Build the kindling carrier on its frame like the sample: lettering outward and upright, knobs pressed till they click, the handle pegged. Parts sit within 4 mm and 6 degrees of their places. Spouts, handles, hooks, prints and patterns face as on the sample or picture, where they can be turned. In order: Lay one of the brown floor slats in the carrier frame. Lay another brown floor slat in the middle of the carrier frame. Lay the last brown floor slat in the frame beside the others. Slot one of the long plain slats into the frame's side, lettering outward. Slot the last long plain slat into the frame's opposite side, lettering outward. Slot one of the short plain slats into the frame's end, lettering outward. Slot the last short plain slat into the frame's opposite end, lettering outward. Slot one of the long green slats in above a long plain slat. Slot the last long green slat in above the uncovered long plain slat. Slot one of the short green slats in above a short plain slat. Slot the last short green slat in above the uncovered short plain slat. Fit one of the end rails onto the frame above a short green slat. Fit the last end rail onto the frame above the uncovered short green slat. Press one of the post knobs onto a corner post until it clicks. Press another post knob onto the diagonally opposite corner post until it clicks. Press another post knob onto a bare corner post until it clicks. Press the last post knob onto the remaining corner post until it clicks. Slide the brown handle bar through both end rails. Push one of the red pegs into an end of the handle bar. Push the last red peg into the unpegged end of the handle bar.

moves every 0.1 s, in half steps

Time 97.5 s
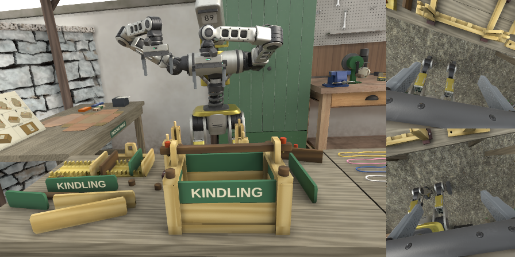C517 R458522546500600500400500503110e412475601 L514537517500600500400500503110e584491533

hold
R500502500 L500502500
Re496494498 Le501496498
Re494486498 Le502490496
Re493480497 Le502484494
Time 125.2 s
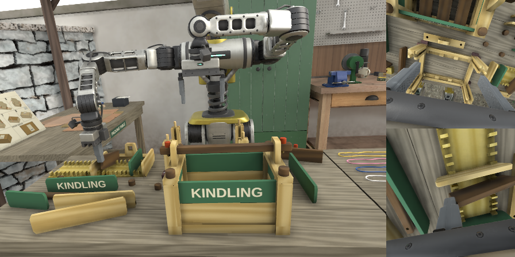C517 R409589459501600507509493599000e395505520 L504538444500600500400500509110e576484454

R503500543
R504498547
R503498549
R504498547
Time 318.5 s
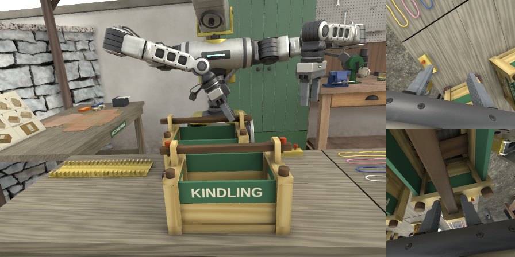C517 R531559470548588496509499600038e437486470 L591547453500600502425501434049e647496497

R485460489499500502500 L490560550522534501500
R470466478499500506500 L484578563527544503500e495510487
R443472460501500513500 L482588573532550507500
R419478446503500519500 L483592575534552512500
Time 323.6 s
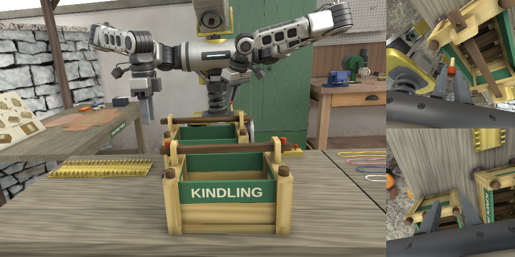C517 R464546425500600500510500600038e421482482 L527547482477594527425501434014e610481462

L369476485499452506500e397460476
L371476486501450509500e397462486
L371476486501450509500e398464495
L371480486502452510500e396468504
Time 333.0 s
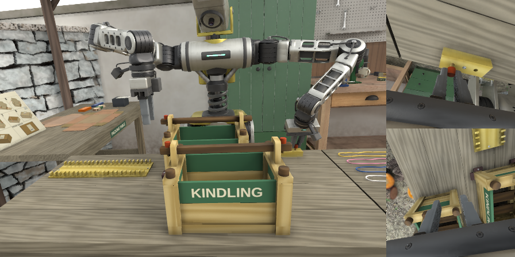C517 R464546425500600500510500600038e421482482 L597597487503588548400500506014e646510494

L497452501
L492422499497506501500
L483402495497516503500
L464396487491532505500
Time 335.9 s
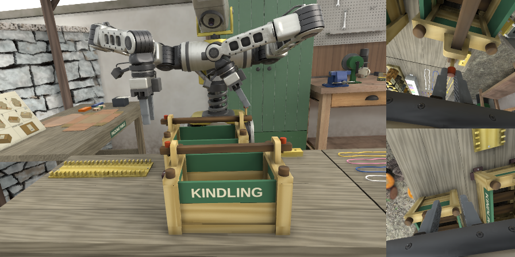C517 R464546425500600500510500600038e421482482 L545549469548588496509500600014e587483454

L500510500
L500510500
L500508500
L500506500
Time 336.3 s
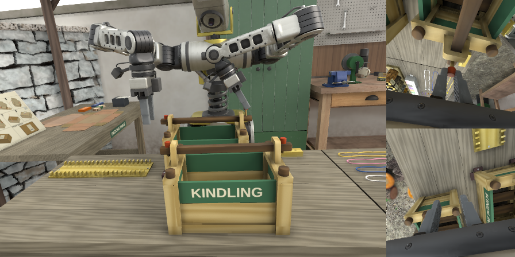C517 R464546425500600500510500600038e421482482 L545550469548588495509500600014e586484454

hold
hold
L500512500
L500520500
L500526500
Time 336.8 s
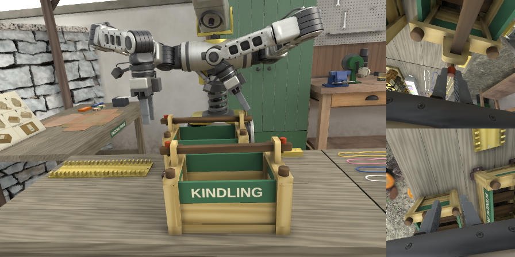C517 R464546425500600500510500600038e421482482 L545552469548588495509500600013e586485454

L500528500
L500526500
L500524500
L500518500
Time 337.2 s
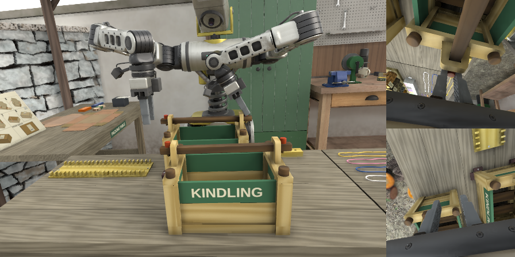C517 R464546425500600500510500600038e421482482 L545556469548587495509500600013e585488453

hold
L500504500
L501500498
hold
L500500500
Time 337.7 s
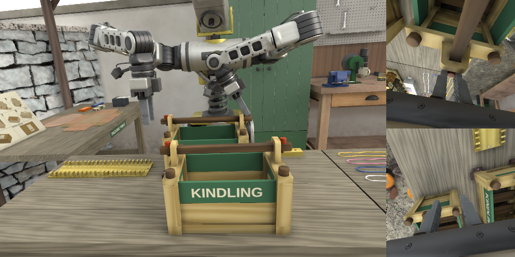C517 R464546425500600500510500600038e421482482 L545556469548588496509500600013e586488453

hold
hold
L500500500500500500510
hold
hold
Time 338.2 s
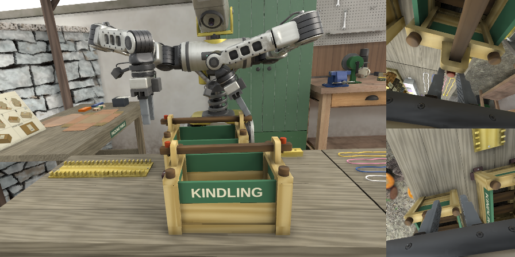C517 R464546425500600500510500600038e421482482 L545556469548588496509500600023e585488453

hold
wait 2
R500500500500500500540 L500482500499498502500
R500500500500500500540 L500464500497494501500
R500500500500500500528 L503462499488480502500
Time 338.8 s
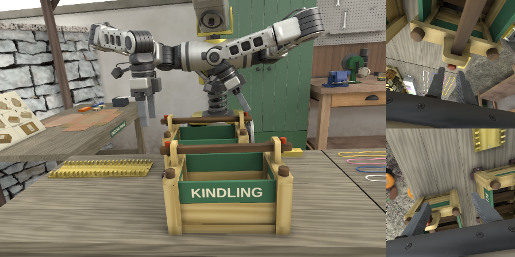C517 R464546425500600500510500600080e421482482 L545551469547588496505502600023e586486454

L503472499481464505500e511470509
R500500500 L504478500473448508500e515468511
L506482501468438508540e515474511
L504488500468432508540e515476511
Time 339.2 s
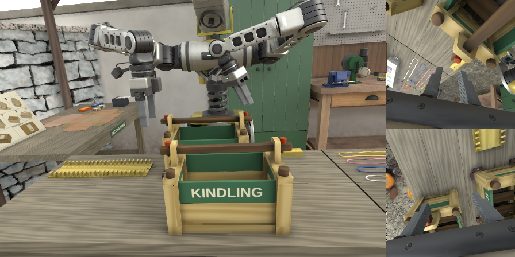C517 R464546425500600500510500600080e421482482 L546547469544590495466522591047e589480456

L504490500467430510540e514476513
L504492500467430510518e519476512
L506492501470430509500e519478512
L504494500470430509500e514480513
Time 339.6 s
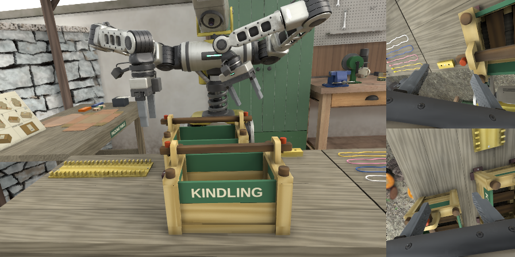C517 R464546425500600500510500600080e421482482 L547545468540592496424535555080e593475458

L503494497470428509500
L504494500470428509500
L504494500472428510500
L506496501473428508500e513476514
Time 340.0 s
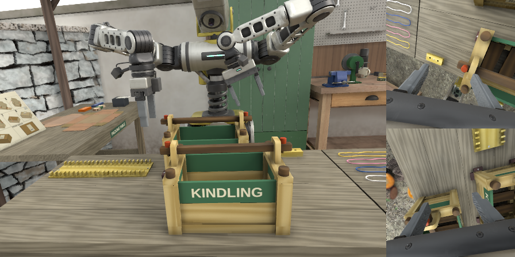C517 R464545425500600500510500600080e421482482 L548544468535593497406535500080e596471461

L504496500475428509500
L504494500475428509500
L504496500475426509500
L504496500476426509500e512478518
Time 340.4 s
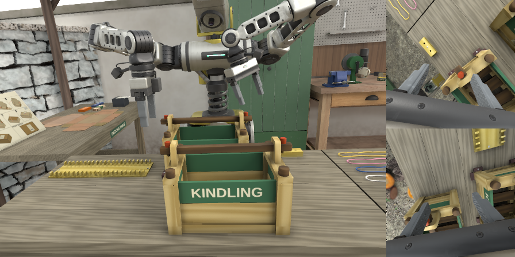C517 R464546425500600500510500600080e421482482 L549543468531595497420525445080e599467464

L504494500477426508500
L504494500477426508500
L504494500479426508500
L507494499479426508500e515480522
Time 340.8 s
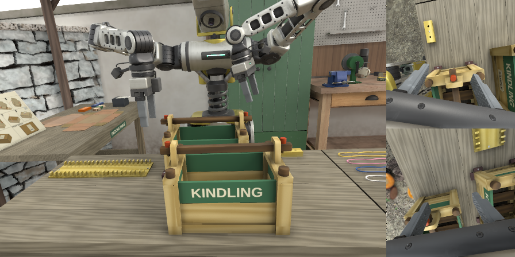C517 R464546425500600500510500600080e421482482 L550541468527596498461509408080e602462468

L506494501479426508500
L504494500482426507500
L504496500483424508500e508480521
L505496498483424508500
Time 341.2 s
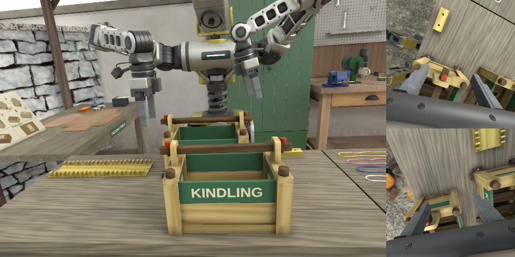C517 R464546425500600500510500600080e421482482 L551540468522597498516494401080e604458473

L504494500483426508500
L504494500484426506500
L504494500486424507500e507480525
L504494500486424507500
